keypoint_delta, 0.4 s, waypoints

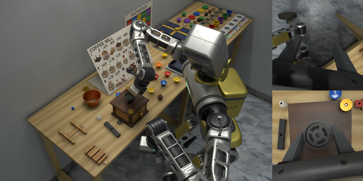R -31 997 981, -40 89 22, 49 0 87, 55. L 70 957 579, 0 100 0, -99 0 16, 63. Base. Camera 1140, 0 70 71, 100 0 0

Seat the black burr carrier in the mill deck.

R500516500505500508495500491 L500500500500500501500500499 B499500500
